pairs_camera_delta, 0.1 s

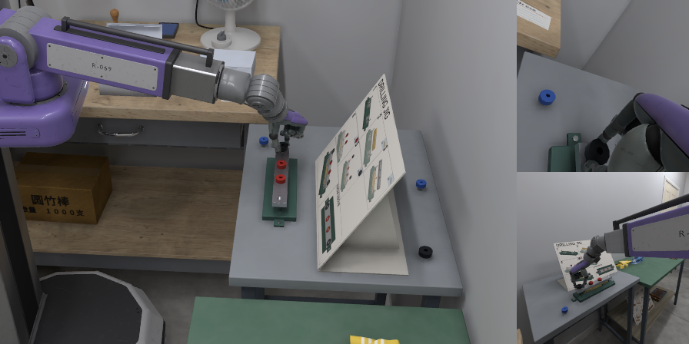R 63 -69 1755, -2 82 56, 63 -43 65, 6, tips 16 28 122, 16 65 123, 7 33 70, -8 29 64, -17 31 56. Base. Camera 1844, 1 -82 -57

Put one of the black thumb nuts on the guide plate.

position x=+0 y=+0 z=+0 rotation rx=-0.6 ry=+24.5 rz=+16.4 grip=-6 thumb thumb_x=+2 thumb_y=+19 thumb_z=-7 index index_x=+3 index_y=-19 index_z=-5 middle middle_x=+0 middle_y=+0 middle_z=+0 ring ring_x=+0 ring_y=+0 ring_z=-1 little little_x=+0 little_y=+0 little_z=+0 | base forward=+0 left=+0 turn_left=+0.0
